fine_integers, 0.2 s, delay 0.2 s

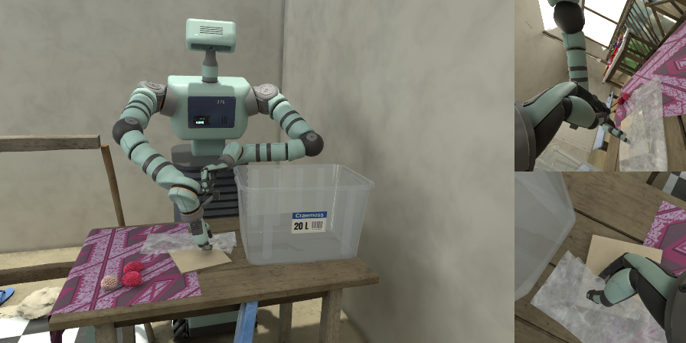R 544 -67 638, -67 40 -62, 66 -6 -75, 10, tips 13 23 104, 12 56 105, 5 36 62. L 406 -58 758, 53 -24 -81, -43 75 -51, 0, tips 12 -37 103, 19 -43 106, 3 -41 105. Camera 1529 -192 1109, -93 26 -24, 26 97 2
54402,-6660,63776,-17969,-13967,4032,1021,1298,2336,10439,1246,5596,10529,538,3638,6214,40602,-5797,75839,-7952,24942,-5677,0,1195,-3687,10271,1894,-4305,10584,265,-4083,10468

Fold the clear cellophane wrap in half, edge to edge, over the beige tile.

55044,-6677,63883,-18062,-13960,3882,930,1288,2364,10477,1263,5458,10532,534,3636,6232,40598,-5810,75842,-7952,24942,-5677,0,1211,-3798,10197,1854,-4115,10553,384,-4082,10468
